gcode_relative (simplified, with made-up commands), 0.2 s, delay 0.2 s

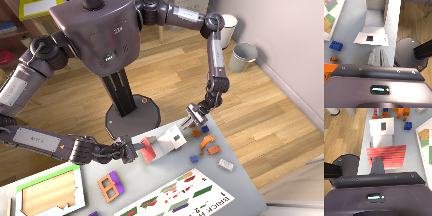R 465 -127 98, 10 70 -71, 99 -14 0, 0. L 502 106 67, -10 -70 -70, -99 15 0, 12. Base. Camera 707 -181 851, -40 29 -87, 61 79 -1

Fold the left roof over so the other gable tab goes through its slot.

T2 G91 G1 X-3.6 Y-25.7 Z10.7 A-0.1 B0.1 C-0.1 S12.2
